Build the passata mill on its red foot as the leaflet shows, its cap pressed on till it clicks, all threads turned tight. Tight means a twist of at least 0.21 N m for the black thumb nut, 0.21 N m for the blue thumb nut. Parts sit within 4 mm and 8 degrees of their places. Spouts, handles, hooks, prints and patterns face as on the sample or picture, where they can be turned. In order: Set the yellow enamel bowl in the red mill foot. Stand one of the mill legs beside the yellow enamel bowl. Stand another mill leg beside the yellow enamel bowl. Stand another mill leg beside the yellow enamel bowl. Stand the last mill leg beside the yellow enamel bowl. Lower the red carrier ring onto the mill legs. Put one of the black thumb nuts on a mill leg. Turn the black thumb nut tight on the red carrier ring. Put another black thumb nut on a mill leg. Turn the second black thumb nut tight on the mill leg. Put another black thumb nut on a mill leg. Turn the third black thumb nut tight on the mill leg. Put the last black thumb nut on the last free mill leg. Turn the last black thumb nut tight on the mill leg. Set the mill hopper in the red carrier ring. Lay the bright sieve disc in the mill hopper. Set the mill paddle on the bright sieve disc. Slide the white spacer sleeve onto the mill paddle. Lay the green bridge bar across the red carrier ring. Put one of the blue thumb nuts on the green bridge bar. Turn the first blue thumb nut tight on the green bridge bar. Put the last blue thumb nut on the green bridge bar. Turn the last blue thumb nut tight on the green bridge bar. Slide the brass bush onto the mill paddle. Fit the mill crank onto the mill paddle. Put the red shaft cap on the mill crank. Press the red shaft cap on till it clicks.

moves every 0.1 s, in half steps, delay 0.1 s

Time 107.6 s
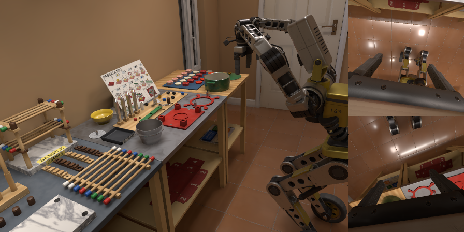C525 R610603632500600500439500421110e680567638 L582599578500600500562500579110e596570513

hold
R503502505500504500500 L501506494
R506508513500512502493e509506520 L503514484e483516481
R513516531501528504500e521512542 L506526465500502500500e464536461
R522526549501544504493e533512553 L508542445500504500500e464546441
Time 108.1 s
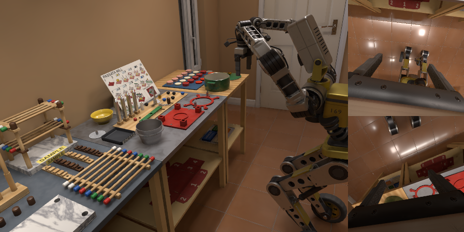C525 R611605634499600500433499426103e681567640 L583601576500600500562500579110e595572511

R530530560501554506500e544516559 L509554428500504500500e467558427
R532536569501562508494e550520560 L512560421500504500500e472568422
R533538573498566510500e552528560 L513562417498506500500
R533538573498568510493e553532556 L513562417498506500500e485578426
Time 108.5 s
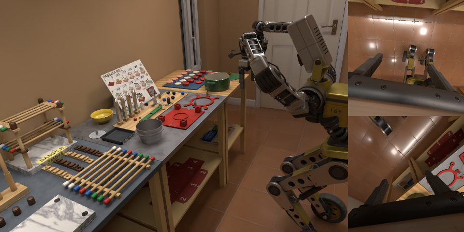C525 R617612648494600502408495461090e690571653 L585613560499600501564500577110e587585495

R535538574498568510500e551538556 L512560421498504498500e485584434
R533538573496568509494e550538550 L509556426498504498500
R533538573494566511500e551540544 L508544443
R535538574494566511493e550544540 L507528463500502500500e512536468
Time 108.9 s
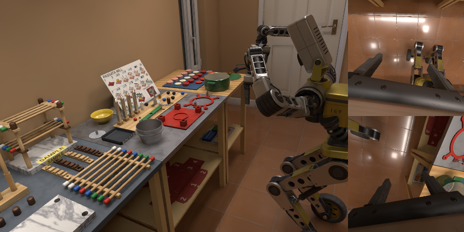C525 R624619663488599504401488506077e701579665 L587625544500600500567500574110e585603480

R535538575494566511500e548546537 L504514480e511514482
R533538573492566511493e545550535
R533538573490566512500
R533538573490566512494e544548524
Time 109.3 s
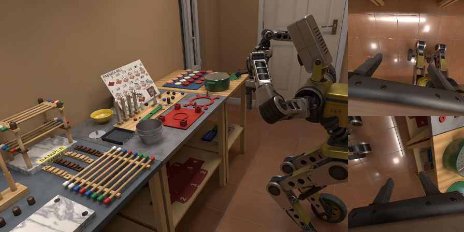C525 R632628679482598506418482554063e712589674 L588629539500600501567500574110e587608475

R535536574490566512500e541550522 L500500500
R535538575490566512493
R533538573487566514500
R533538573485566514494e532548512
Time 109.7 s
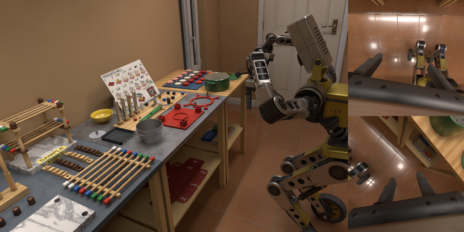C525 R640638698475596509463482591050e722600678 L588629539500600500567500574110e587608475

R535538574485564514500e529546509
R533538573485564516493e528534503
R533538573483564515500e524536504
R533538573481562515495e517538505
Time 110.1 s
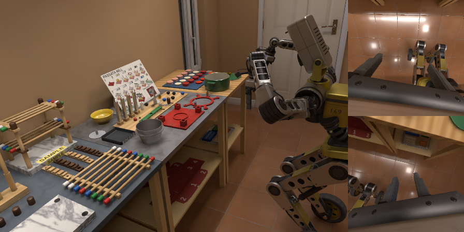C525 R648646714469594511514493599037e729609680 L588629539500600500567500574110e587608475

R532536569483558515500
R529530564485554514500
R524524549486542510500
R515516531491526506500
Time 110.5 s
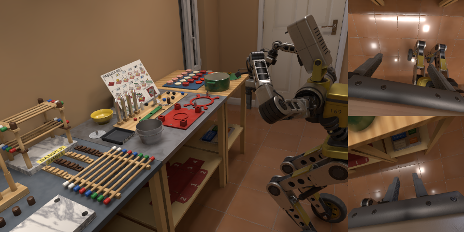C525 R655654729464592513554510584032e732616681 L588629539500600500567500574110e587608475

R507508516497514504500
R503502505500506502497
R500500502500500500497
hold
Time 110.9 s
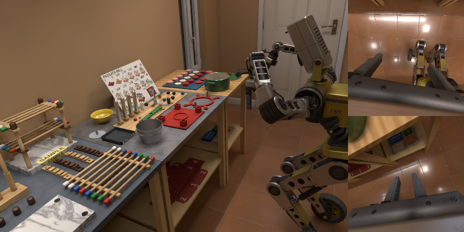C525 R656655732463592513561514578029e732617681 L588629539500600500567500574110e587608475

hold
hold
R500498498
R500492498e502490498 L500492500e500490500
R500478500e502476500 L500478500e500476500
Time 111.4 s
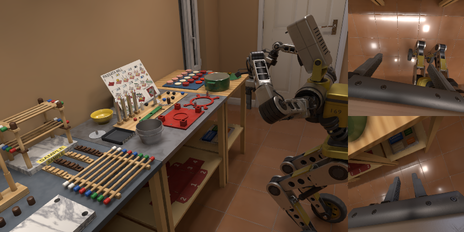C525 R656655732463592513561513578029e732617681 L588629539500600500567500574110e587608475

R500466500e500464500 L500466500e500462500
R500456500e500456500 L500456500e500456500
R500446500e498452500 L500446500e502450502
R500448500e498454500 L500448500e502452502
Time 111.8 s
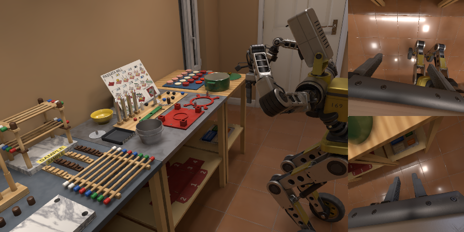C525 R656648732463592513561513578029e732609681 L588622539500600500567500574110e587600475

R500456500e500458500 L500456500e500458502
R500462500e500460500 L500462500e500460500
R500460500e500460500 L500460500e500460500
R500460500e500460500 L500460500e500460500
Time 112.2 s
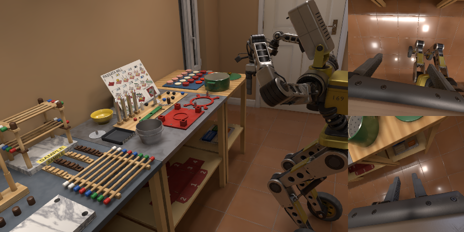C525 R656637732463592513561513578029e732600681 L588611539500600500567500574110e587590475

R500460500e500460500 L500460500e500460500
R500462500e500460500 L500460500e500460500
R500462500e500460500 L500462500e500460500
R500466500e502462500 L500466500e498464500
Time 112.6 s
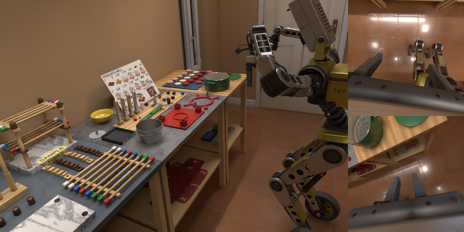C525 R656627732463592513561513578029e732591681 L588601539500600500567500574110e587581475

R500476500e502468500 L500476500e498470498
Re502480498 L500490500
R500498500
hold
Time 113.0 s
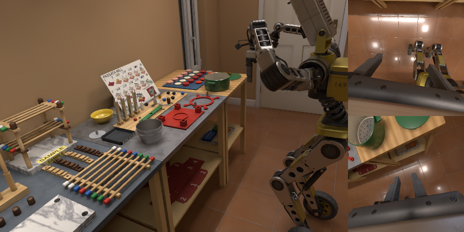C525 R656623732463592513561513578029e732584681 L588597539500600500567500574110e587575475

hold
hold
B500500501
B500500510
B500500526
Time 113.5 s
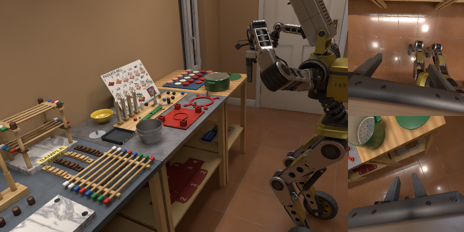C525 R655623732463592513561513578029e732584681 L588597539500600500567500574110e587575475

R498500500 B500500538
R496498499 L498500498 B500500539
B500500528
R502500500 B501500512
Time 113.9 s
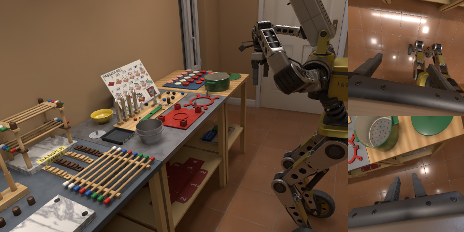C525 R639623729462592509553513584029e720584685 L591597530500600500560500580110e596576466

B504500506
B509500513
B516500524
B522501533
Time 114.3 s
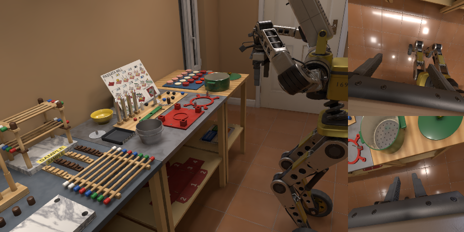C525 R628623728461592508549513586029e713584687 L590596526500600500556500583110e599576464

B526501541
R498500500 L500500500 B531501548
R498500500 B535502555
B539502561
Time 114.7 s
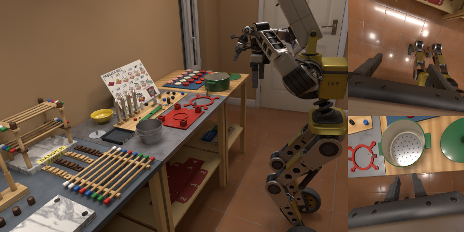C525 R595623725461592502536513592029e687584696 L585596520500600500544500590110e601576460

B542503567
R498500498 B545503571
B548503574
L500500498 B549503577
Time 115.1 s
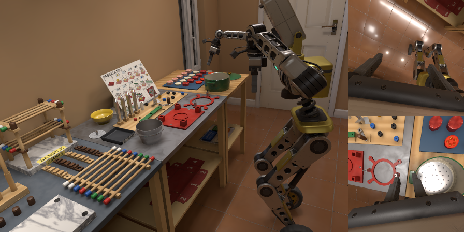C525 R551623714461592495519513597029e643584702 L579596511500600500527500596110e607576453

B550504579
B551504580
B551504579
B549504578
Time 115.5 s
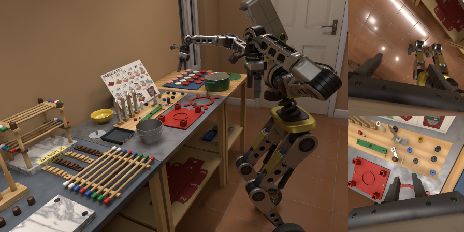C525 R491623682464592485492513599029e589583697 L573596494500600500500500600110e614576447

R500498500 B548504576
B546503572
B543502568
B540502563
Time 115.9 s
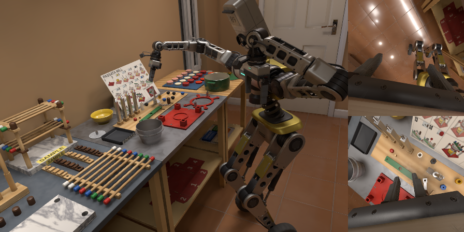C525 R449623644469592477469513594029e540583681 L572597480500600500477500597110e623576444

B536502557
R502500500 B532502550
L500500500 B527501543
R502498502 B523501535
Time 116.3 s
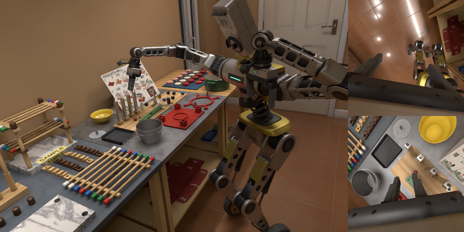C525 R424623610473592472454513588029e506583661 L573597469500600500460500592110e630576442

L500500502 B517500527
R500498502 B512500519
R501498504 B506500510
R501500504
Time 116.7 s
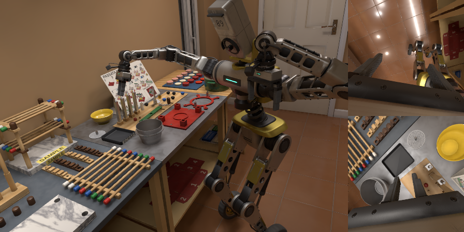C525 R415623594475592470447513584029e490583649 L574597465500600500453500589110e634576442

R502500502 L500500500
hold
hold
hold
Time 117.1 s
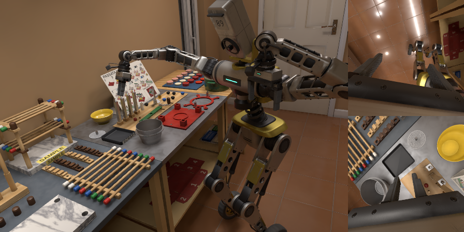C525 R415623595475592470447513584029e490584648 L574597465500600500453500589110e634575442

hold
R497488504502508498500
R492476511502520498500
R479474529504536499500
R462482552507550497500e490494486
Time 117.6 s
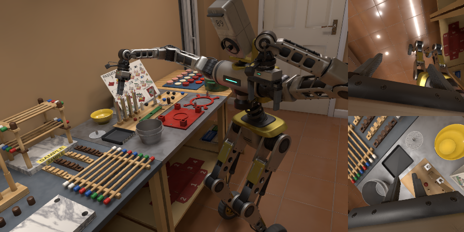C525 R415620596474592472453513588029e490583648 L574597465500600500453500588110e634575442

R446502572506556499500e485498483
R439524580506558501500e487498483
R438538582505558505500e485504483
R439550580504558509500e484518485
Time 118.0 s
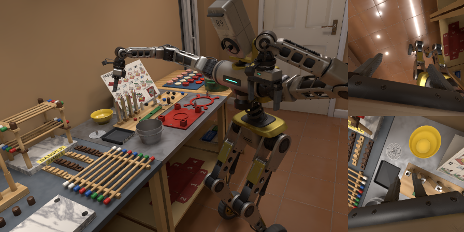C525 R405619608467594487487510599029e487581644 L574597465500600500453500588110e634575442

R444562575502558511500
R446568572502558513500
R449572566501556516500
R454576561501554518500
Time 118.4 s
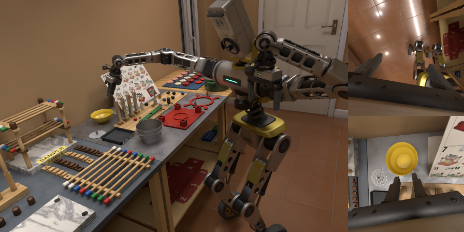C525 R391633627459591508536508593029e483586640 L574597465500600500453500588110e634576442

R462580550498552520500
R473576536498546520500
R486560520499528514500
R495538507501510506500
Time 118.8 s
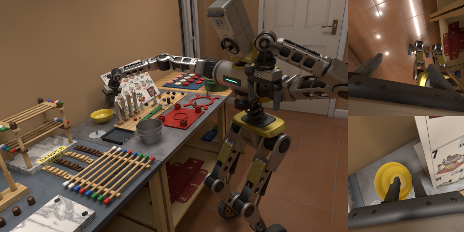C525 R383650638453585524567517572029e479592634 L574597465500600500453500588110e634576442

R500518500500502502500
R500506498
hold
hold
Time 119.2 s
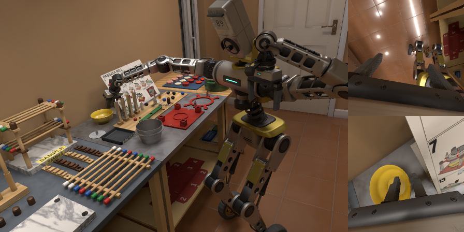C525 R382655639452584526570519569029e479594634 L574597465500600500453500588110e634576442

R503516494500498500500
R503534492
R503540496498498500500
R500536498
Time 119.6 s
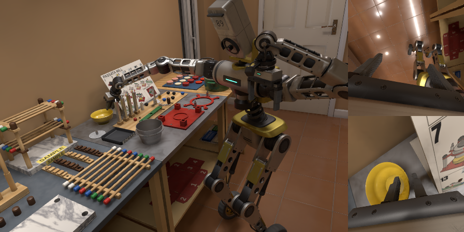C525 R383660638452584526569519570029e478596634 L574597465500600500453500588110e634576442

R500524500500500500500
R500512498
hold
hold
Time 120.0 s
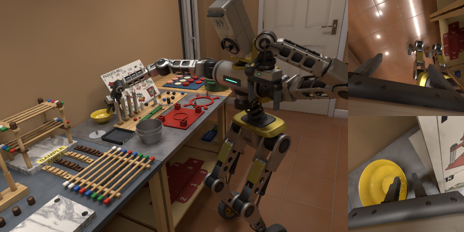C525 R383665637451584525569519570029e478598633 L574597465500600500453500588110e634576442

R500500502500500500471
hold
hold
hold
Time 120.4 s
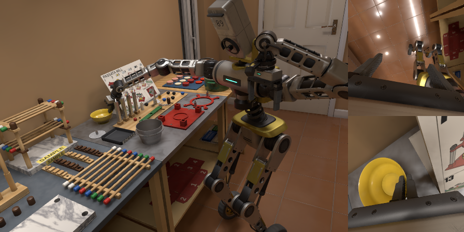C525 R382664638451584525569519570006e478598633 L574597465500600500453500588110e634575442

hold
hold
R500488500
R500474500500496498500
R499448496500482500500
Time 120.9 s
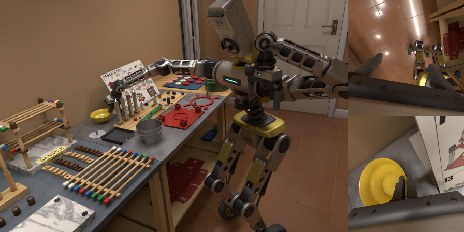C525 R383664638452584525569519570006e478598633 L574597465500600500453500588110e634576442

R499424494498468502500
R501408494498458502500
R504404491498450502500
R506402489500446502500
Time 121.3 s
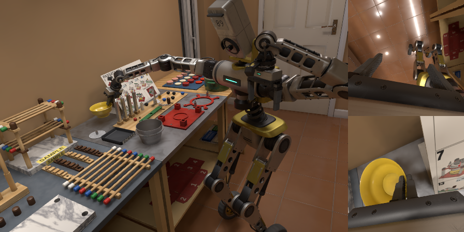C525 R383649637448584514552519583006e482593640 L574597465500600500453500588110e634575442

R510402488500446502500
R515402486498444500500
R521404484498442500500
R532408479500438502500
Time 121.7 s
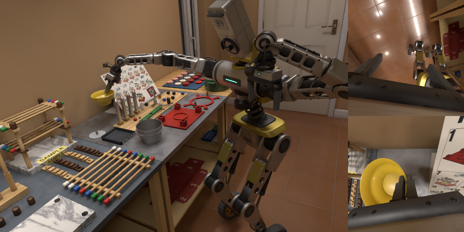C525 R385627634447584490513520597006e486589645 L574597465500600500453500588110e634575442

R543412477500436500500
R558424474500434500500
R573440467500434500500
R588466465500440500500
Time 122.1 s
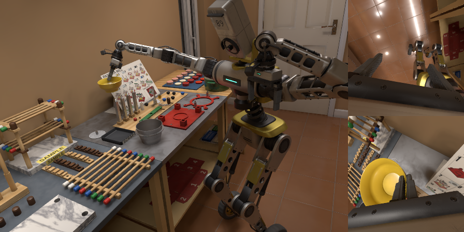C525 R395608629457584466466520592006e487584645 L574597465500600500453500588110e634575442

R596488463498446498500
R598504463498448498500
R600512463500448498500
R600520465500448498500
